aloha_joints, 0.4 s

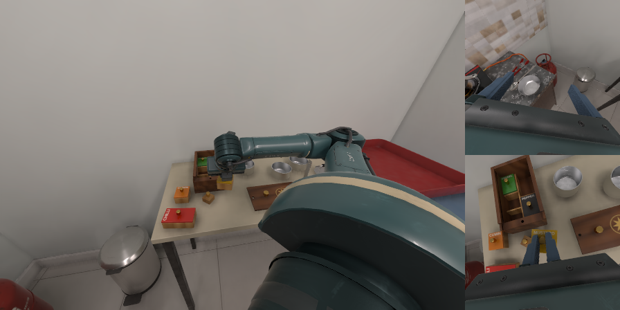R joints 61 83 -61 135 -128 95 92, 396 -397 143, 43 -40 -81, -69 -72 0, 14. L joints 67 130 -22 141 -76 57 15, 316 372 404, 86 11 -50, -11 -92 -38, 110. Torso joints 323. Base. Head -50 31. Camera 87 -69 494, 55 -66 -51, -77 -64 0
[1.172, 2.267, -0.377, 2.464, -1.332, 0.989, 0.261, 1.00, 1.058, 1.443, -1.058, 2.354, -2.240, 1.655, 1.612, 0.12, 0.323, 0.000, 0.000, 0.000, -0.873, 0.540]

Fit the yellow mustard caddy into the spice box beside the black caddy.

[1.174, 2.268, -0.380, 2.465, -1.333, 0.988, 0.260, 1.00, 1.168, 1.289, -1.070, 2.050, -2.217, 1.524, 1.247, 0.00, 0.323, 0.000, 0.000, 0.000, -0.873, 0.541]
